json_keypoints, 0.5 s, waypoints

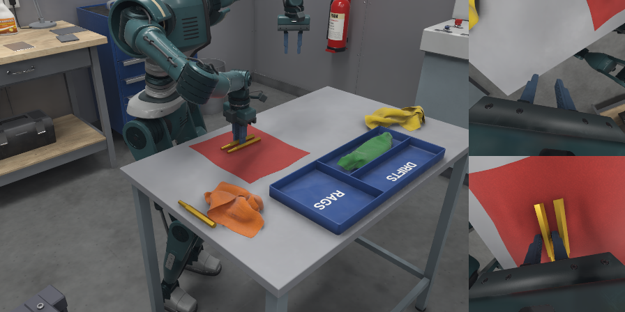R 299 -87 17, -2 2 -100, 89 -45 -2, 21. L 372 251 233, 1 0 -100, -96 -30 -1, 34. Base. Camera 774 -1250 665, -34 80 -49, 92 38 -2
{"right": {"points": [300.7, -89.3, 137.3, 280.4, -77.7, 17.8, 317.2, -96.5, 16.9]}, "left": {"points": [370.9, 251.7, 352.9, 346.5, 243.4, 232.6, 398.1, 259.3, 233.2]}, "base": [0.0, 0.0, 0.000]}

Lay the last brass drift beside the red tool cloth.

{"right": {"points": [300.2, -90.6, 161.6, 280.0, -78.9, 42.1, 316.7, -97.9, 41.2]}, "left": {"points": [370.8, 251.6, 352.7, 346.3, 243.3, 232.4, 397.9, 259.3, 233.0]}, "base": [0.0, 0.1, 0.000]}
